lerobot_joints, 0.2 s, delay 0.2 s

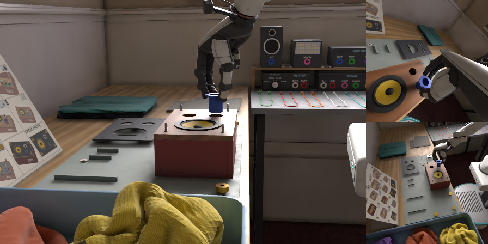R joints -2 -10 136 -59 44 72, 502 -67 166, 1 0 -100, 69 -72 0, 41, tips 22 35 176, 34 97 178, 8 97 178, -14 60 80, -31 60 73. Torso joints 450. Base. Camera 257 999 347, 29 -93 -23, -96 -29 -2
{"j1.pos": -2.4, "j2.pos": -9.9, "j3.pos": 135.8, "j4.pos": -59.0, "j5.pos": 43.8, "j6.pos": 72.2, "grip.pos": 30, "thumb_x.pos": 21.7, "thumb_y.pos": 35.1, "thumb_z.pos": 176.1, "index_x.pos": 33.5, "index_y.pos": 97.4, "index_z.pos": 177.7, "middle_x.pos": 8.5, "middle_y.pos": 97.5, "middle_z.pos": 177.8, "ring_x.pos": -14.4, "ring_y.pos": 59.8, "ring_z.pos": 79.7, "little_x.pos": -31.3, "little_y.pos": 59.6, "little_z.pos": 72.6, "t1.pos": 450.1, "forward.pos": 0.0, "left.pos": 0.0, "turn_left.pos": 0.0}

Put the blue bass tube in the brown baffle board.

{"j1.pos": -2.5, "j2.pos": -9.5, "j3.pos": 136.2, "j4.pos": -60.8, "j5.pos": 43.4, "j6.pos": 74.2, "grip.pos": 19, "thumb_x.pos": 22.7, "thumb_y.pos": 55.3, "thumb_z.pos": 171.0, "index_x.pos": 32.7, "index_y.pos": 87.0, "index_z.pos": 175.5, "middle_x.pos": 8.9, "middle_y.pos": 86.0, "middle_z.pos": 174.4, "ring_x.pos": -14.6, "ring_y.pos": 60.2, "ring_z.pos": 79.3, "little_x.pos": -30.8, "little_y.pos": 59.5, "little_z.pos": 72.6, "t1.pos": 450.2, "forward.pos": -0.1, "left.pos": -0.3, "turn_left.pos": 0.0}
